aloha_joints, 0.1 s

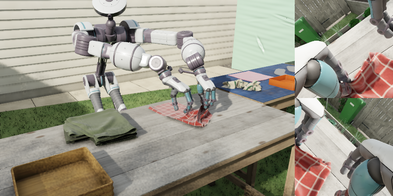R joints 125 18 -105 58 78 -41 31, 1038 -28 896, 10 1 -99, 94 32 10, 41, tips 22 27 153, 30 88 154, 6 88 155. L joints 121 27 -99 63 64 -50 47, 1033 144 874, 7 2 -100, -100 4 -7, 0, tips 23 -45 154, 31 -64 155, 7 -60 154. Torso joints 366. Base. Camera 2004 -803 1383, -81 48 -33, 52 86 -2
[2.109, 0.465, -1.725, 1.099, 1.109, -0.868, 0.813, 0.00, 0.023, -0.045, 0.154, 0.031, -0.064, 0.155, 0.007, -0.060, 0.154, 2.180, 0.320, -1.838, 1.011, 1.363, -0.712, 0.535, 0.34, 0.022, 0.027, 0.153, 0.030, 0.088, 0.154, 0.006, 0.088, 0.155, 0.366, 0.000, 0.000, 0.000]

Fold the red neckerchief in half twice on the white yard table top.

[2.097, 0.447, -1.713, 1.043, 1.128, -0.841, 0.758, 0.00, 0.025, -0.078, 0.140, 0.028, -0.040, 0.144, 0.007, -0.053, 0.149, 2.180, 0.319, -1.838, 1.010, 1.363, -0.712, 0.534, 0.34, 0.022, 0.027, 0.153, 0.030, 0.089, 0.154, 0.006, 0.088, 0.155, 0.366, 0.000, 0.000, 0.000]
